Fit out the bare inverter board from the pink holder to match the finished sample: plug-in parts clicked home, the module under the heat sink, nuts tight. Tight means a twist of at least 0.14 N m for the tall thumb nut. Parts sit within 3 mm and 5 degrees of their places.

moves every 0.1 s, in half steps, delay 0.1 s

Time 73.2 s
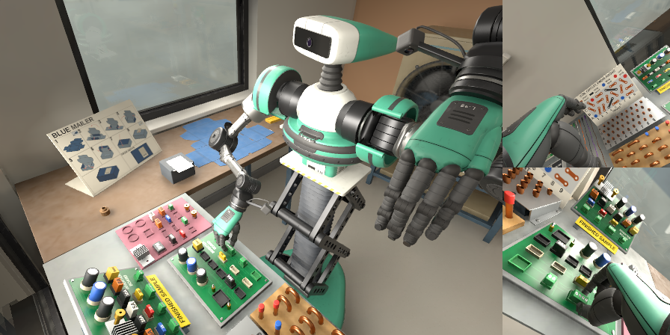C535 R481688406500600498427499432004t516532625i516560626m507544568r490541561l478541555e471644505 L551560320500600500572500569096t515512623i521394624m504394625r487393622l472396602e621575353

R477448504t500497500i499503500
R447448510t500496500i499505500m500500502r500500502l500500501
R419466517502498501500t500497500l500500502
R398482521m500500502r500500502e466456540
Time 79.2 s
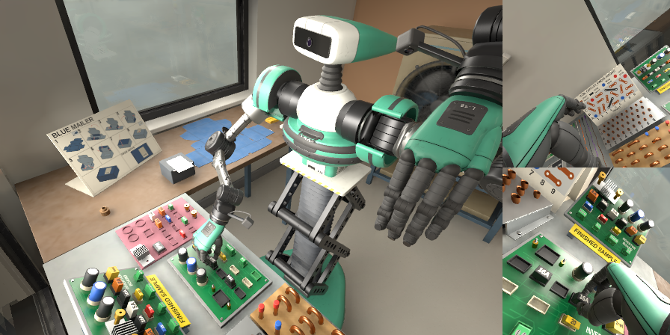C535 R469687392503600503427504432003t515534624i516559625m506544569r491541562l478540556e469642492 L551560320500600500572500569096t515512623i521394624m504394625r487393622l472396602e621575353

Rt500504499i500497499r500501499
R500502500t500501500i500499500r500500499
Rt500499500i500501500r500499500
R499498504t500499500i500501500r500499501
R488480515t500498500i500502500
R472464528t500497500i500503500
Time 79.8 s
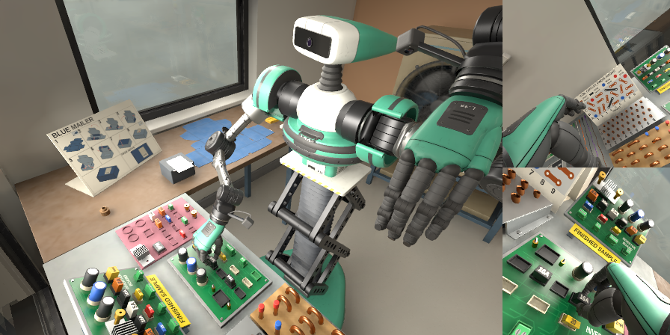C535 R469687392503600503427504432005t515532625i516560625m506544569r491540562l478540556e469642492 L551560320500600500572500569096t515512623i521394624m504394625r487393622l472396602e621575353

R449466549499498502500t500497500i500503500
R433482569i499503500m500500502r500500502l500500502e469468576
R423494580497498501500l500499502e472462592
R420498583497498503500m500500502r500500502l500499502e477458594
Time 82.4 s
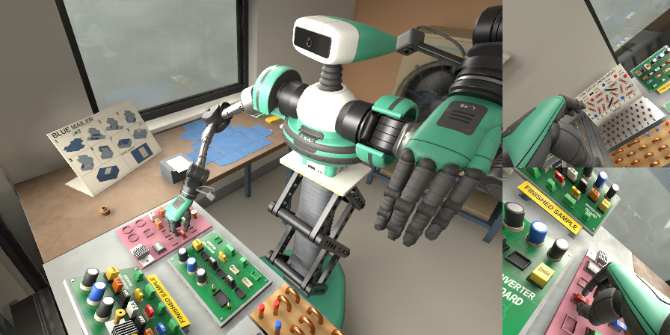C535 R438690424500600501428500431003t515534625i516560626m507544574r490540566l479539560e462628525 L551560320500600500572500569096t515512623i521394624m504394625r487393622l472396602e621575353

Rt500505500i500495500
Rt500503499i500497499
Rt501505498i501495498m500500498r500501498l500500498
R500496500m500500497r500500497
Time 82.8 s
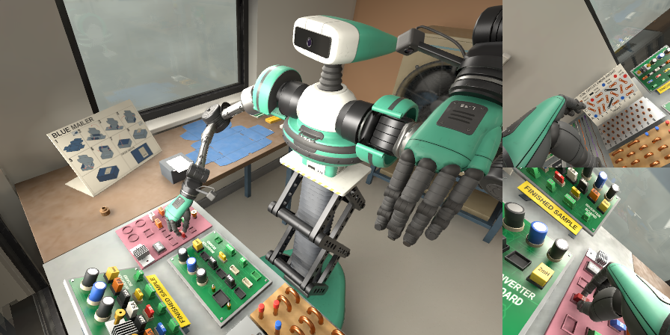C535 R438690424499600501428500431000t515537625i516558626m507544574r490540566l479539560e462628525 L551560320500600500572500569096t515512623i521394624m504394625r487393622l472396602e621575353

R506470496t501507498i501493498m500500497l500500497
R515444489m500500497r500500497
R538440472
R562454455m500500498l500501498
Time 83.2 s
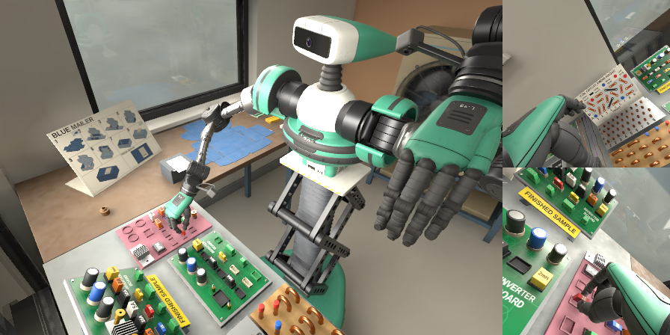C535 R439685423499600501428500431000t515537625i516557626m507544570r490540563l479539557e461627525 L551560320500600500572500569096t515512623i521394624m504394625r487393622l472396602e621575353

R582474441500500500500
R589486435t500507498r499501499e510540429
R592496430e515542420
R592498430e520540413
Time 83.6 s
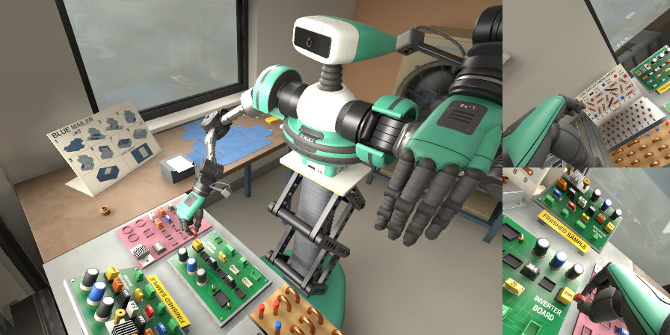C535 R454678412499600500427500431000t515537625i516557626m507544569r490541561l479540555e462633515 L551560320500600500572500569096t515512623i521394624m504394625r487393622l472396602e621575353

R594502431e527540412
R594500431e533534412
R589504433497502501500e536530415
R583512439e540524423
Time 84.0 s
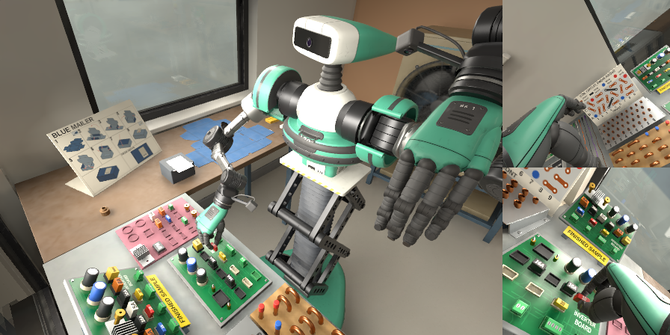C535 R472678398499600500427500431000t515537625i516557626m507544569r490541561l478540555e467641497 L551560320500600500572500569096t515512623i521394624m504394625r487393622l472396602e621575353

R564528454
R542534467
R521528484
R508512496
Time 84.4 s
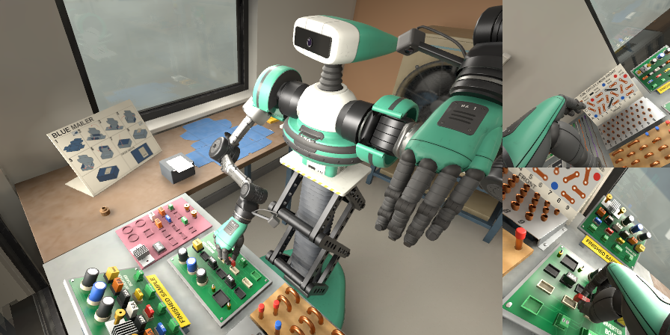C535 R485683387498600500427499432000t515537625i516557626m507544569r490541561l478540555e474645485 L551560319500600500572500569096t515512623i521394624m504394625r487393622l472396602e621575353

R499502502500500500500
hold
hold
R502502501500498500500
R502504501500496500500
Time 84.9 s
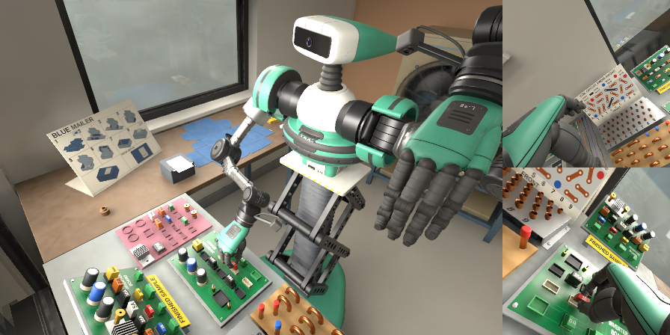C535 R486684387499600499427499432000t515537625i516557626m507544569r490541561l478540555e475645484 L551560320500600500572500569096t515512623i521394624m504394625r487393622l472396602e621575353

R502510501500496500500
R500514500
R500514500
R500510500
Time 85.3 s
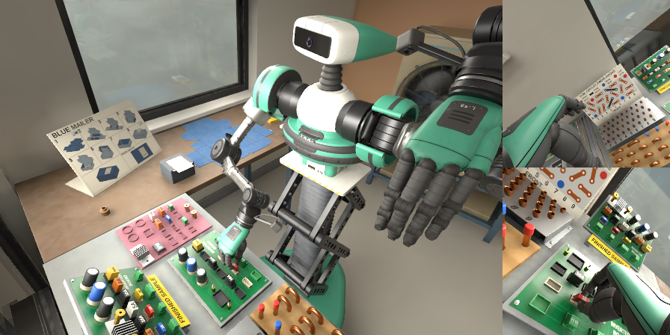C535 R487686387499600500428499430000t515537625i516557626m507544569r490541561l478540555e475646485 L551560320500600500572500569096t515512623i521394624m504394625r487393622l472396602e621575353

R500506500
hold
hold
Rt501505499i501495499
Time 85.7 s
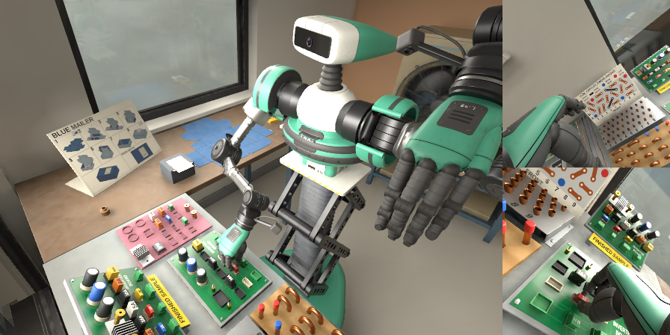C535 R487688387499600499428499430000t515537625i516557626m507544569r490541561l478540555e475646485 L551560320500600500572500569096t515512623i521394624m504394625r487393622l472396602e621575353

R498502499t500502500i500498500
Rt500499500i500501500
R497498501 L502500501
R488476508t500498499i500502499 L507508505
R477454517t500498500i500503500 L514518509
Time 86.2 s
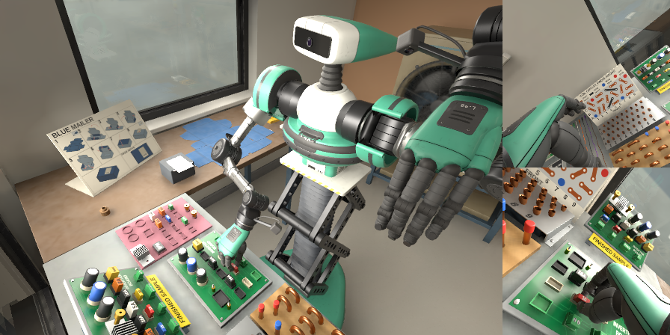C535 R486687387499600500428499430001t515535625i516558626m507544569r490541561l478540555e475646486 L551560320500600500572500569096t515512623i521394624m504394625r487393622l472396602e622575353

R451454533t500496500i499505500m500500501r500500501l500500501 L526530516
R429472548i499503500m500500502r500500502l500500502e459474557 L537538522
R412490559m500499503e455470573 L540544526
R407496561m500499503r500500502l500500502e462466578 L540544526
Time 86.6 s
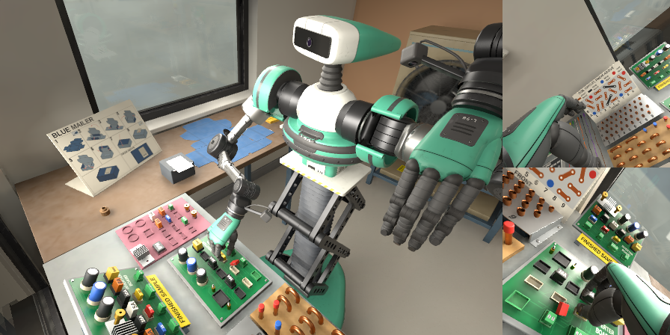C535 R475680394498600499428499430006t514532625i515562626m507544570r490541562l478540556e467641496 L557567323500600500572500569096t515512623i521394624m504394625r487393622l472396602e631580356

R404500562501500498500m500500502r500500502e468466580 L538544525
R404498562m499500502r500500502 L538544523
R404500562m499501502l500500501 L540546524
R404498562r500499501 L540544524502500501500
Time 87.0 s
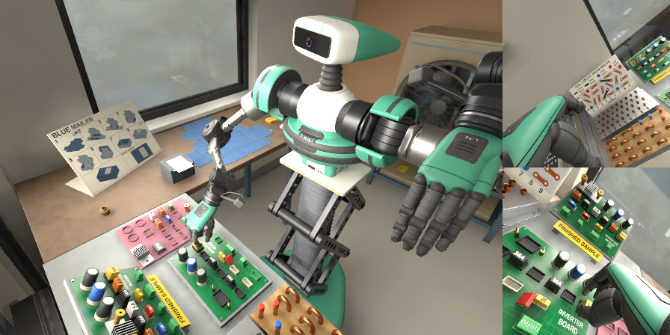C535 R456680407499600500428499430006t515531625i515562626m506543573r490541565l478540558e462634512 L564576328500600500572500569096t515512623i521394624m504394625r487393622l472396602e643585364

R404498562r500499501 L540544524
R404498562l501499501 L540544524
R404500562 L540544524e544526548
R404500562 L538546523
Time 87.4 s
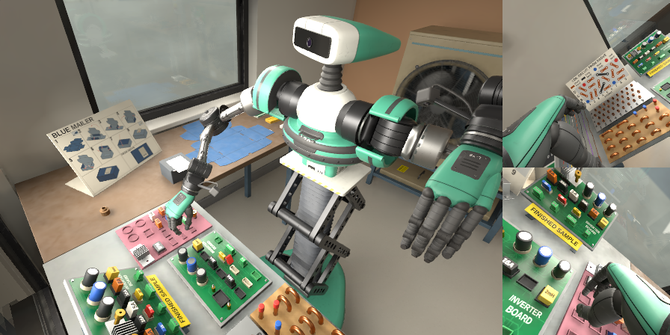C535 R440680418499600500429500430006t515531625i515562626m506544574r490540566l478540559e460628521 L572584332500600500572500569096t515512623i521394624m504394625r487393622l472396602e651588371

R407502561 L538544523
R412504557 L538544523
R427512545e495472519 L531534520
R446520535 L521524512
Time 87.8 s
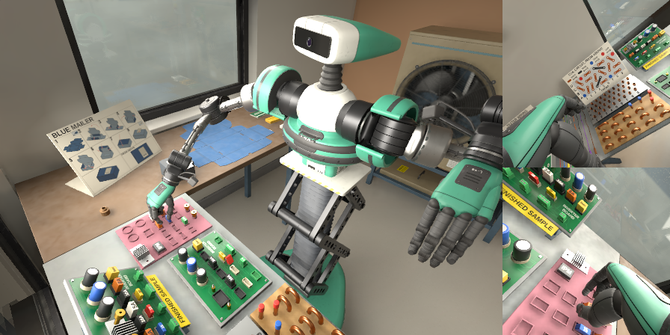C535 R421681431499600500429500430006t515531625i515562626m506544574r490540566l479539559e460620530 L579593337500600500572500569096t515512623i521394624m504394625r487393622l472396602e659594382

R470516518 L509512505
R489508507
R498500499
hold
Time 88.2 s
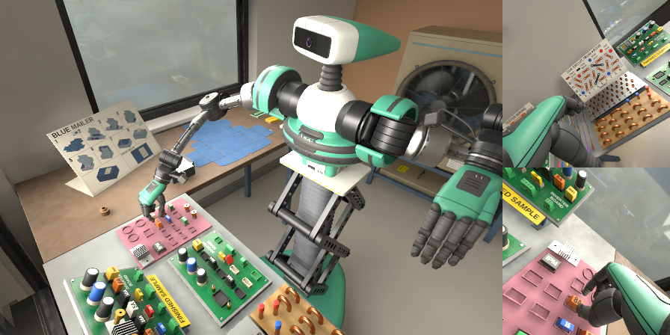C535 R414683436500600500429500430006t515531625i515562626m506544574r490540566l479539559e459617531 L582597338500600501572500569096t515512623i521394624m504394625r487393622l472396602e661596387

hold
hold
R502504501500506500500t501498500i500502500
R502508501500512500500t501497500i500503500
R502510501
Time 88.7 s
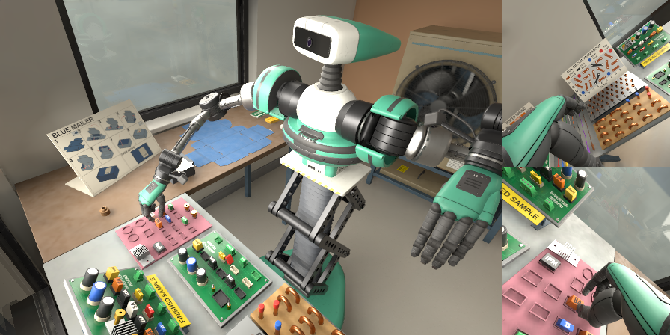C535 R414684436499600500427500432008t515530625i515563625m506544574r490540566l479539559e460618531 L582597338500600501572500569096t515512623i521394624m504394625r487393622l472396602e661595387

R500510500t500499500
R500520500
R500528500500502500500
R502522501
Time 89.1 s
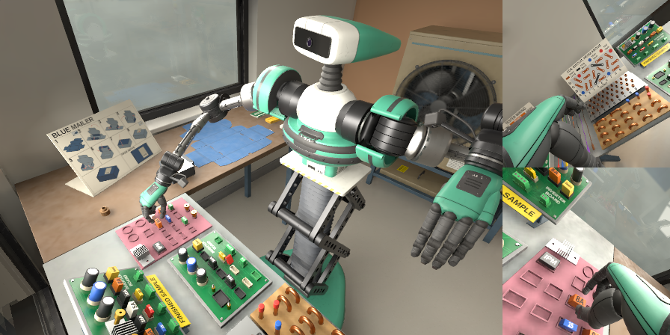C535 R414686436499600500425500434010t515529625i515564625m506544574r490540566l479539559e460619531 L582597338500600501572500569096t515512623i521394624m504394625r487393622l472396602e661595387

R499510502
hold
hold
hold
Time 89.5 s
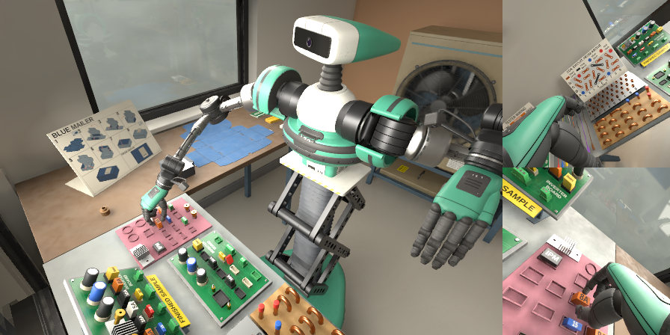C535 R414689436499600500424500435010t515529625i515564625m506544574r490540566l479539559e460620530 L582597338500600501572500569096t515512623i521394624m504394625r487393622l472396602e661595387

Rt500506500i500495500
hold
Rt499506500i500495500
Rt500506500i501494500
Rt500503499i500497499
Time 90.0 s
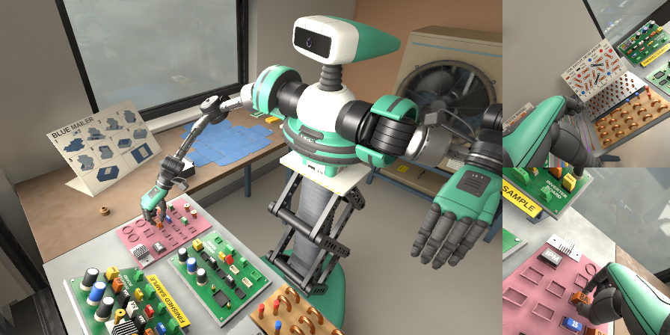C535 R414689436499600500424500435003t515534625i516560626m506544574r490540566l479539559e460620530 L582597338500600501572500569096t515512623i521394624m504394625r487393622l472396602e661595387

Rt501505498i501495498m500500497r500501498l500500499
R503484499r500500497l500500497
R505456498m500500497
R514434490m500500497r500500497l501500498
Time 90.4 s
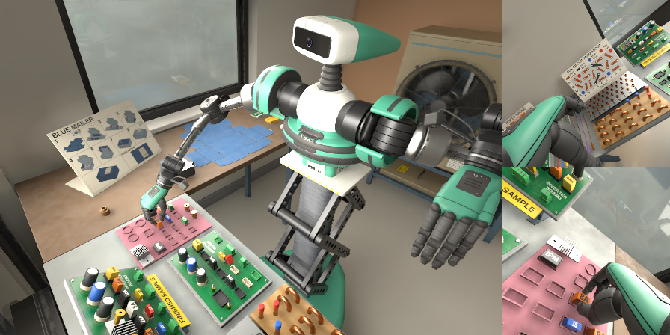C535 R414687436499600500424500435002t515534625i516559626m506544572r490540564l478540557e460620530 L582597338500600501572500569096t515512623i521394624m504394625r487393622l472396602e661595387

R529430479
R550440463501498498500
R568458451
R580478440
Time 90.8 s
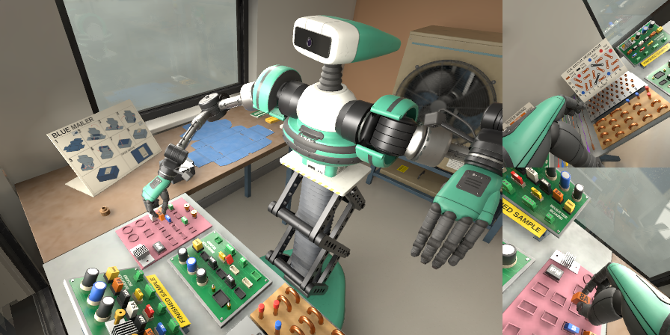C535 R423674429500600500425500434002t515534625i516559626m506544569r490540562l479540556e459619529 L582597338500600501572500569096t515512623i521394624m504394625r487393622l472396602e661595387

R586492436500498500500
R589498435
R590500436500498500500e502538437
R590502436
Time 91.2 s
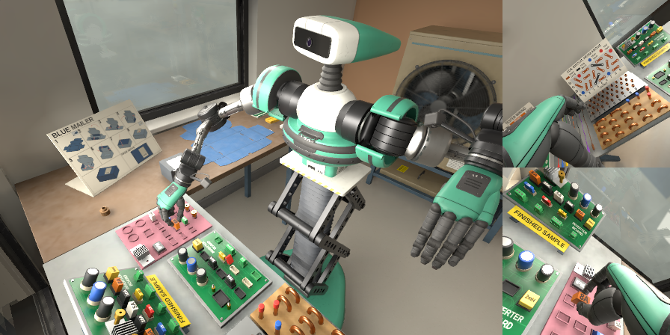C535 R438673417499600500425500434002t515534625i516559626m506544569r490540562l479540556e459625521 L582597338500600501572500569096t515512623i521394624m504394625r487393622l472396602e661595387

R589504435500498500500
R583514439
R572524446500498500500
R555540461
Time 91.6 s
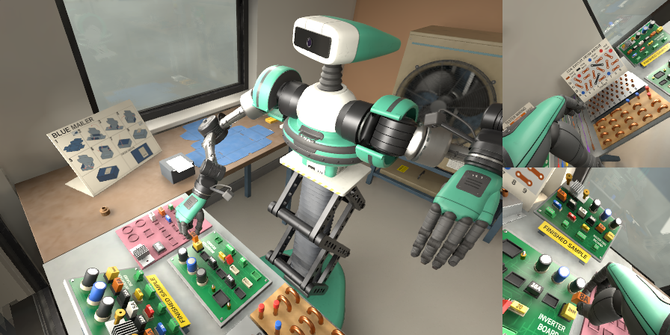C535 R455674405499600500426500433002t515534625i516559626m506544569r490540562l479540556e461633508 L582597338500600501572500569096t515512623i521394624m504394625r487393622l472396602e661596387

R534552477
R516546491
R505524498
hold
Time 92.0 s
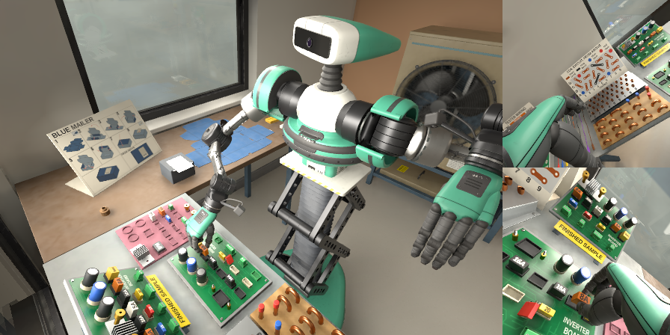C535 R461683400499600500426500432002t515534625i516559626m506544569r490540562l479540556e465638501 L582597338500600501572500569096t515512623i521394624m504394625r487393622l472396602e661596387

R500500500
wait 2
R499502502
R499504502499500497500
R499510502
R500512500
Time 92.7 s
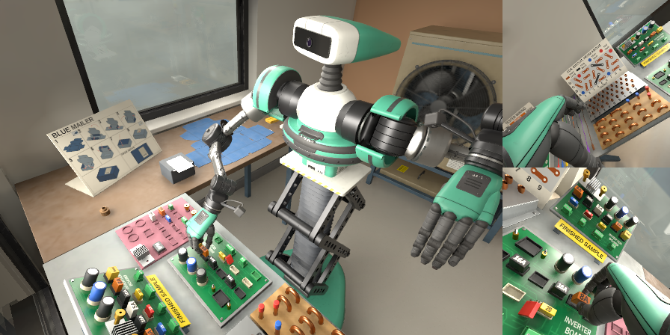C535 R462684400500600500426500432002t515534625i516559625m506544569r490540562l479540556e465639502 L582597338500600501572500569096t515512623i521394624m504394625r487393622l472396602e661596387

R500514500e498498499
R500510500
hold
R500502500
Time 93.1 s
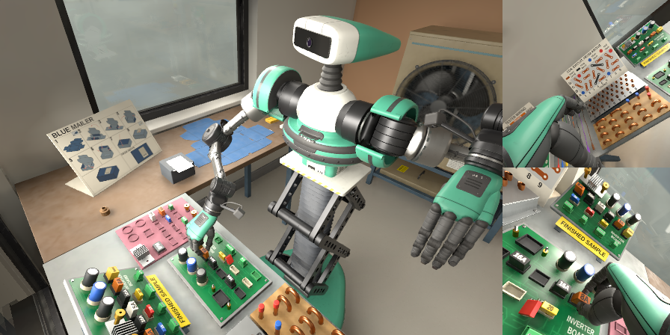C535 R461686400500600500426500433002t515534625i516559625m506544569r490540562l479540556e465639502 L582597338500600501572500569096t515512623i521394624m504394625r487393622l472396602e661596387

hold
hold
hold
R500502500t501502499i500498499
